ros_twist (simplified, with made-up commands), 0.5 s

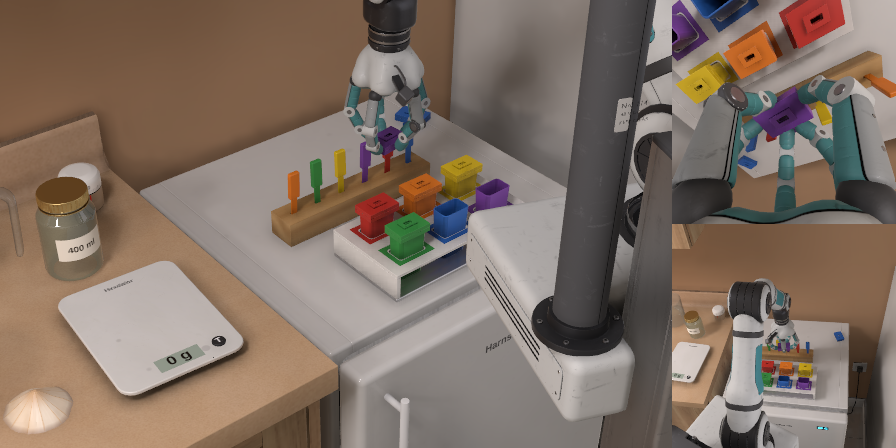R 555 184 152, 1 1 -100, 85 52 1, 30, tips 0 -26 147, 33 -10 145, 10 20 144, -9 19 145, -30 -10 145. Base. Camera -811 638 1001, 79 -22 -57, -27 -96 -1

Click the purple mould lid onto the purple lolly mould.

twist: {linear: {x: -0.124, y: -0.217, z: -0.009}, angular: {x: 0.01, y: 0.00, z: -0.26}}
gripper: {position: 0.017}
thumb: {thumb_x: 0.000, thumb_y: 0.000, thumb_z: 0.000}
index: {index_x: 0.000, index_y: 0.000, index_z: 0.000}
middle: {middle_x: 0.002, middle_y: -0.002, middle_z: -0.001}
ring: {ring_x: -0.004, ring_y: 0.000, ring_z: -0.001}
little: {little_x: 0.000, little_y: 0.000, little_z: 0.000}
cmd_vel: {linear: {x: 0.000, y: 0.000}, angular: {z: 0.000}}
